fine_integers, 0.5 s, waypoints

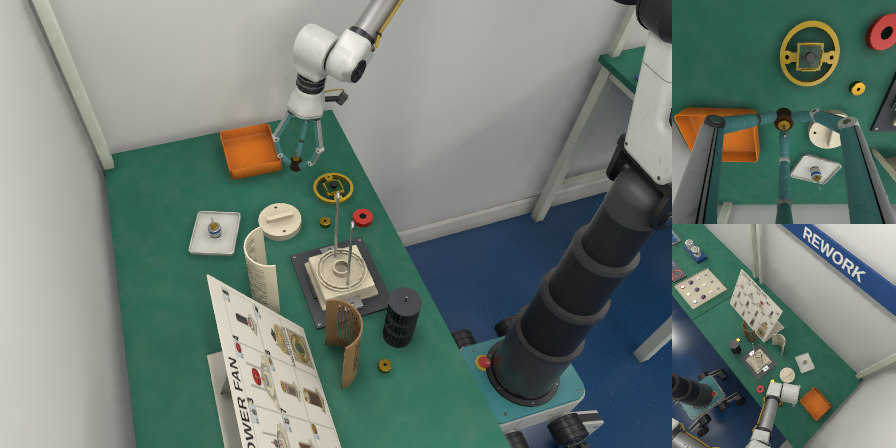R 500 -468 86, 18 1 -98, 45 89 9, 22, tips 0 -18 199, 15 9 199, -15 9 199. Base. Camera 701 428 979, -20 -60 -78, -96 29 3
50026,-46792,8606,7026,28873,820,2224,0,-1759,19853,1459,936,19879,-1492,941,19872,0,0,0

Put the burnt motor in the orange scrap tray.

58008,-58675,8996,7032,28952,676,778,0,-295,19378,-404,-181,19096,409,-258,19078,2,11,0
